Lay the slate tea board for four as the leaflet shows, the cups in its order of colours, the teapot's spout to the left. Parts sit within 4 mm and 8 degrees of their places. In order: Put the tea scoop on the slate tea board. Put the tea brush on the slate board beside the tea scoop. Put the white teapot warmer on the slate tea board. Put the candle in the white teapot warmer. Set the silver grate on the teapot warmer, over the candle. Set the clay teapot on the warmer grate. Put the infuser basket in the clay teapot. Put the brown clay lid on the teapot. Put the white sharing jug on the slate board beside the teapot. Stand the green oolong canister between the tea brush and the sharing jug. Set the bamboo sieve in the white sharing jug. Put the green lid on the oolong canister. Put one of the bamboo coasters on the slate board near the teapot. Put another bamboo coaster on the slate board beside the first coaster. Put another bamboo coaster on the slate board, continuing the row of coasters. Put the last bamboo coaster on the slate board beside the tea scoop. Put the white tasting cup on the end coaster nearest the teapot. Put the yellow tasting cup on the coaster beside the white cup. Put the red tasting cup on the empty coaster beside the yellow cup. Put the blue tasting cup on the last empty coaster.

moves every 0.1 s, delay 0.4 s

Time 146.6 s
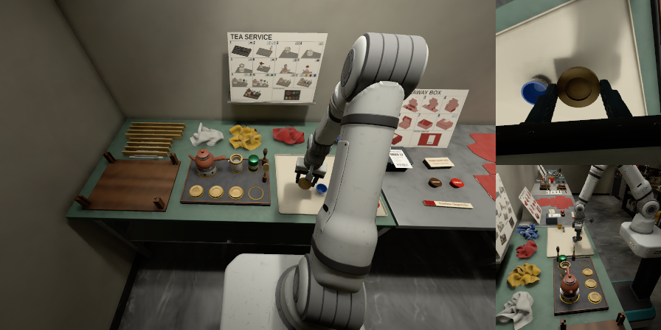C551 R562684371501600500404501527056e555543329

R447506498
R450513498
R456519498
R471523499
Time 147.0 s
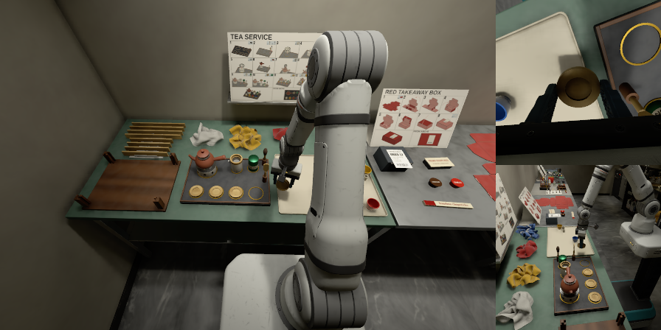C551 R539684369501600500404501527056e540542329

R486522500
R496513500
R500504500500501500500
hold
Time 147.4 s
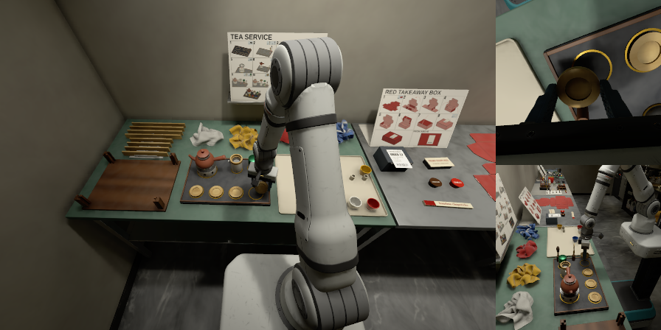C551 R517690368501600500404501527056e526546331

hold
R500505501500499500500
R500510502
R500510502
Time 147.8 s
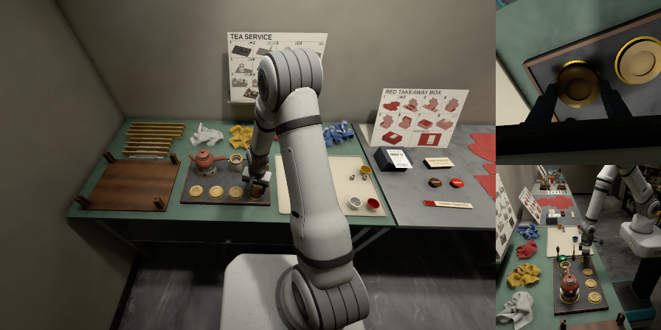C551 R513696368500600500404500528056e523551335

R501506501
R501503499
R500501499500500500512
hold
